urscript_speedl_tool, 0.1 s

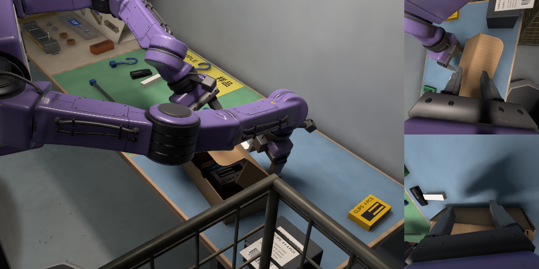R 159 777 918, -14 95 28, 44 31 -84, 80. L 35 636 868, 51 85 -8, -74 39 -55, 42. Base. Camera 1632, 0 60 80, 100 -1 0

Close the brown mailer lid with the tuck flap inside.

speedl(in_tool([-0.019, 0.000, 0.005, 0.00, 0.00, 0.00]), a=5) # right
rq_move(39) # right
speedl(in_tool([-0.009, 0.017, 0.023, 0.00, 0.00, 0.00]), a=5) # left
rq_move(141) # left
set_base([0.000, 0.000, 0.00])
